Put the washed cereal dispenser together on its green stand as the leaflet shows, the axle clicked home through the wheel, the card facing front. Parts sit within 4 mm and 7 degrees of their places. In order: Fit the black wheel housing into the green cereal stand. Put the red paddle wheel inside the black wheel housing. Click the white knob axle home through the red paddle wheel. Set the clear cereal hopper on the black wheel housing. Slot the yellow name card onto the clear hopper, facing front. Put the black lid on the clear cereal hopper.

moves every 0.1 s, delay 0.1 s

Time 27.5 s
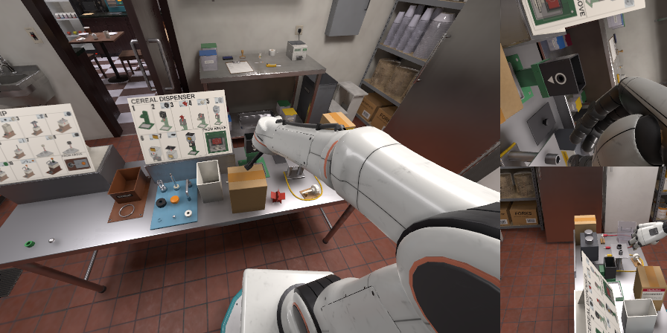C547 R529622390555579528460496592013t521549677i533584678m509584678r486557594l470555585e538529252

B507431526
B507434525
B507435525
B506440523
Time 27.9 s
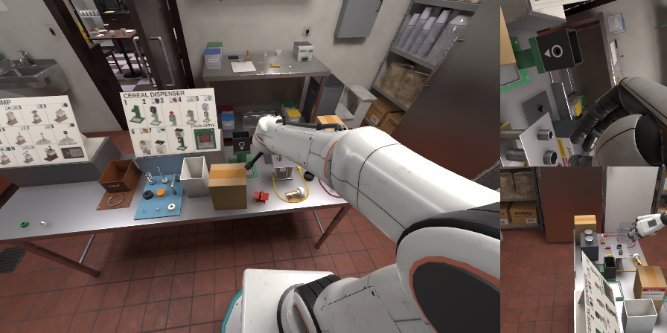C547 R529622390555579528460496592013t521549677i533584678m509584678r486557594l470555585e539529252

B506443521
B505449519
B505453518
B504459516
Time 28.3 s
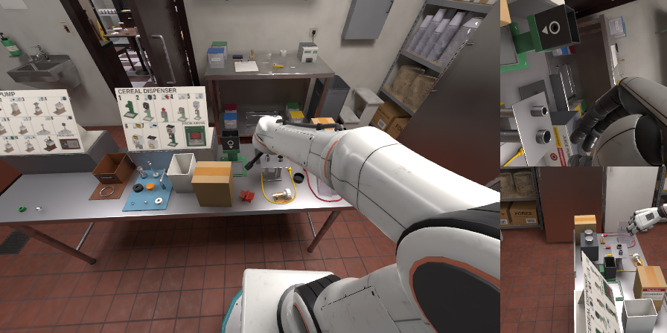C547 R529622390555579528460496592013t521549677i533584678m509584678r486557594l470555585e538529252

B503465513
B502472511
B502478509
B502484506
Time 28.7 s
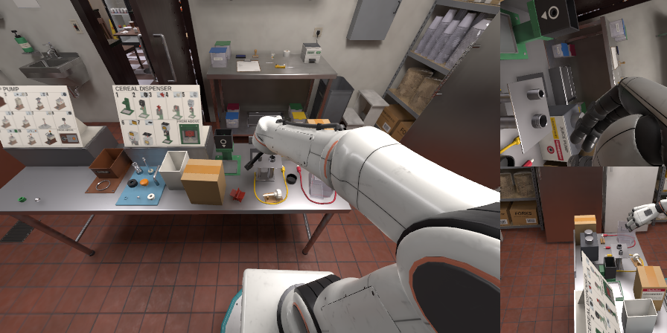C547 R529622390555579528460496592013t521549677i533584678m509584678r486557594l470555585e538529252

B501490503
hold
hold
hold
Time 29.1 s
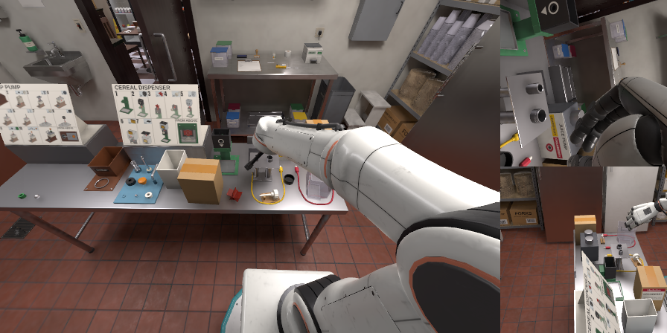C547 R529622390555579528460496592013t521549677i533584678m509584678r486557594l470555585e538529252

hold
hold
R493504504501496501500
R484509508501491502500
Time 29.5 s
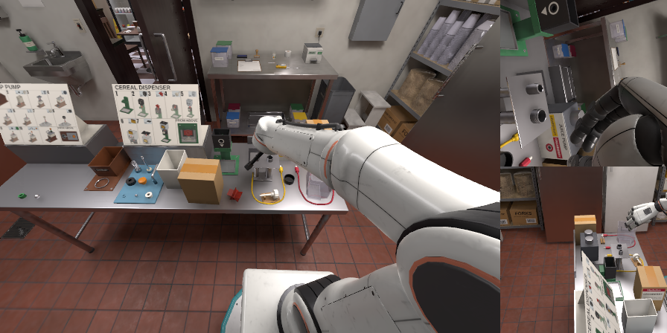C547 R528623390555579528459495591013t521549677i533584678m509584678r486557594l470555585e538529252

R474516510501486503500
R465521509501482505500
R459527504499479507500
R456529498497478508500
